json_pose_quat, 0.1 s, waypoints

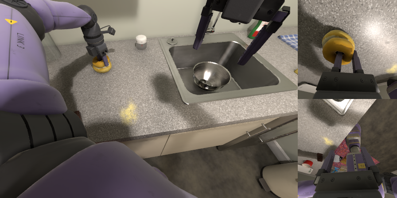R 323 56 269, 0 0 -100, 0 -100 0, 68. L 337 474 48, 1 0 -100, 0 -100 0, 23. Camera 100 46 381, 47 34 -82, 59 -81 0
{"right": {"position": [0.323, 0.056, 0.269], "rotation": [0.001, 1.000, 0.000, -0.001], "gripper": 0.068}, "left": {"position": [0.337, 0.474, 0.048], "rotation": [0.001, 1.000, 0.002, 0.002], "gripper": 0.023}}

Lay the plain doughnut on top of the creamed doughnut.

{"right": {"rotation": [0.000, 1.000, 0.000, 0.000]}, "left": {"position": [0.337, 0.482, 0.050], "rotation": [0.000, 1.000, 0.001, 0.000]}}
